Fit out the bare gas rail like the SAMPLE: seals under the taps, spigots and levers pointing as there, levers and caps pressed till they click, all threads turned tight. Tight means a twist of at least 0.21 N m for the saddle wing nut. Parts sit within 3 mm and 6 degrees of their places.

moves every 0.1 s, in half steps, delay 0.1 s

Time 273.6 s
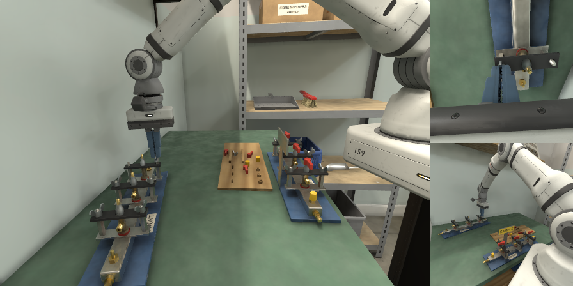C518 R459555393500600500401500489002e535444385

R502508499
hold
R500500500
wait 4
R500500500500500500525
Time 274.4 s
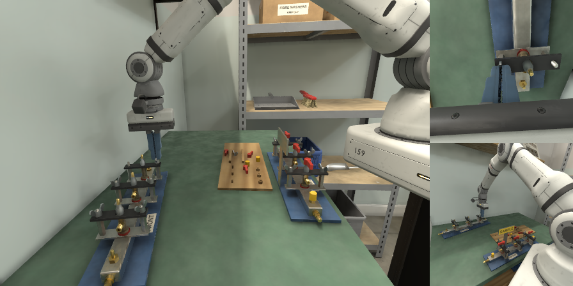C518 R459556393500600500401500489002e535444385

hold
hold
hold
hold
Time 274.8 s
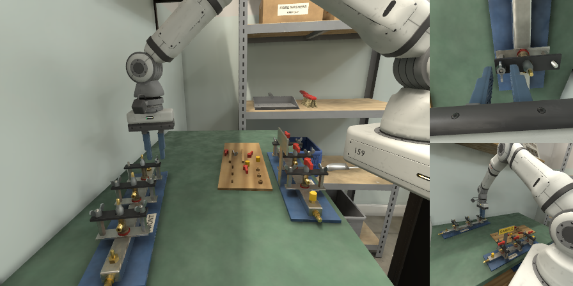C518 R459556393500600500401500489027e535444385

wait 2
R506498510
R512500525
R519500530
R524500523
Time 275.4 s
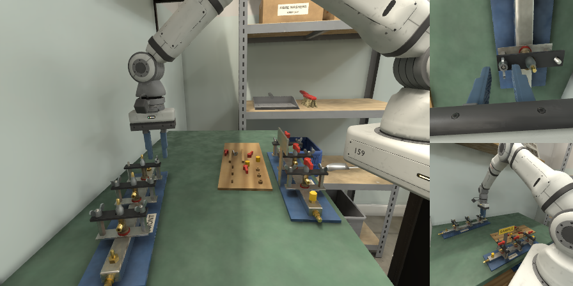C518 R460557395501600500401501488027e536444386

R528498505
R533498489
R528500475
R514500464
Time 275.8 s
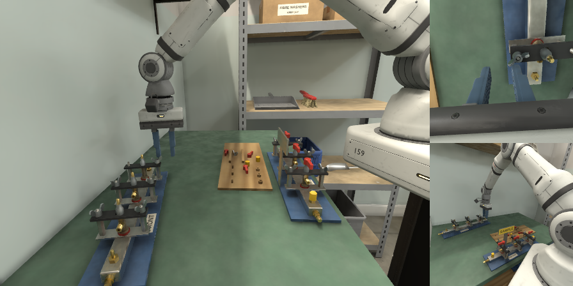C518 R465557397500600500401500489028e538440387

R501500461500500500500
R488500463
R478500478
R471500493
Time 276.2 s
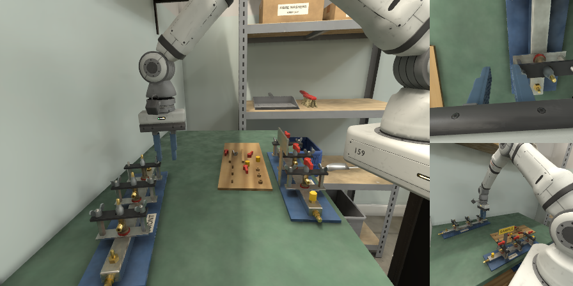C518 R466557390500600500401500489027e539439383

R471500509
R472500525
R484500537
R498500542
